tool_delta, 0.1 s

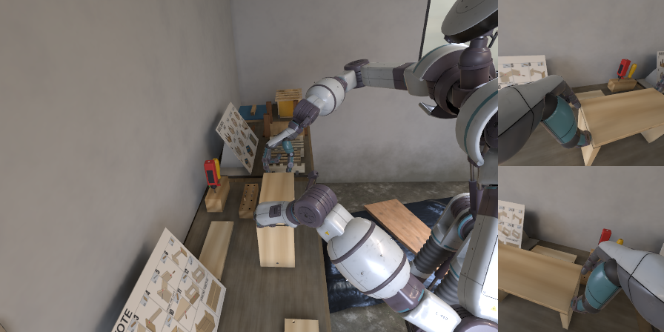R 56 656 1114, -5 91 -41, -99 1 13, 38, tips 20 18 153, 21 99 155, 8 54 93. L 18 654 790, 6 83 56, 99 1 -13, 38, tips 21 -18 153, 21 -99 155, 8 -54 93. Base. Camera 1704, -5 49 87, 100 9 0

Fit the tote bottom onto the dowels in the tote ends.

R509497505500503499485t521504499i505494500m500500501 L507501508499502500505t519504500i504497500m500499500 B500500500
